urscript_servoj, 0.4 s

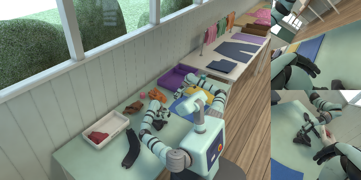R joints 22 86 4 88 159 -98 -37, 464 -421 138, 5 17 -98, 30 94 18, 52, tips 12 7 104, 18 72 105, 3 72 105. L joints 91 6 -54 66 119 -86 -28, 449 -200 77, 5 -9 -99, 53 85 -5, 31, tips 13 -18 104, 18 -61 105, 4 -62 105. Torso joints 157. Base. Camera -195 848 1267, 55 -59 -59, -76 -65 -5
servoj([0.3860, 1.4993, 0.0631, 1.5351, 2.7673, -1.7170, -0.6430]) # right
rq_move(90) # right
set_thumb([0.012, 0.007, 0.104]) # right
set_index([0.018, 0.072, 0.105]) # right
set_middle([0.003, 0.072, 0.105]) # right
servoj([1.5839, 0.1080, -0.9508, 1.1487, 2.0843, -1.5053, -0.4969]) # left
rq_move(157) # left
set_thumb([0.013, -0.018, 0.104]) # left
set_index([0.018, -0.061, 0.105]) # left
set_middle([0.004, -0.062, 0.105]) # left
set_torso([0.157])
set_base([0.000, 0.000, 0.0000])

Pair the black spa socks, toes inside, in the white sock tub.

servoj([1.5898, 0.0399, -0.9288, 1.0227, 2.1565, -1.6081, -0.6922]) # left
rq_move(159) # left
set_thumb([0.013, -0.017, 0.104]) # left
set_index([0.019, -0.061, 0.105]) # left
set_middle([0.004, -0.061, 0.105]) # left
